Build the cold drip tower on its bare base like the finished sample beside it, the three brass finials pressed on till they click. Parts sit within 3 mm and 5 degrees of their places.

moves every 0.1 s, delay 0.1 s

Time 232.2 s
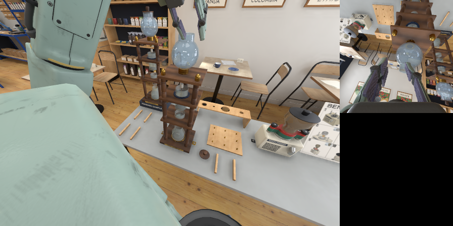C542 R515509343542573553411524537043e446541289 E548542

R512544473473481491500e490507490
R515544479472478493500e494503493
R518544483472477494500e497499494
R521544485473477495500e499497495
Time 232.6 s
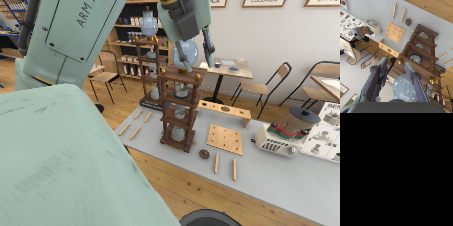C542 R521528330541585534411545496043e441543284 E548542

R523545486473476496500e500499499
R525544487474476496500e502503506
R527545487475476495500e501505506
R527545488476476495500e499504502
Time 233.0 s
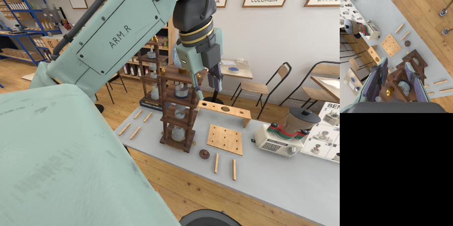C542 R529544325538591516421541455043e441543284 E548542

R527545488477475495500
R527547489479474495500e498517510
R526547491481475494500e497521510
R525548492482476494500e496516504
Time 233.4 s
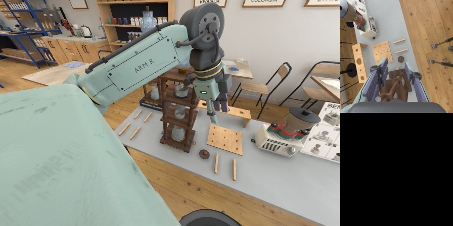C542 R541564320542591500446525420043e441546286 E548542

R524549493484475495500e495510498
R522550495486475495500e495508496
R518551498489476495500e494507494
R515551501491477494500e494505493
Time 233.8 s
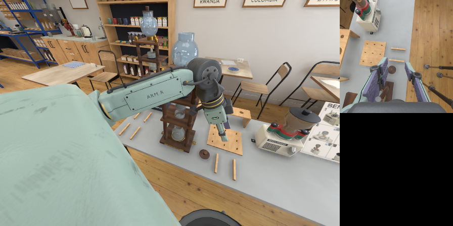C542 R551584317549587495478506403043e439551287 E548542

R511553504493477494500e493506492
R506554508495478495500e493504492
R500553512498480495500e494503491
R495552516501482495500e494503491
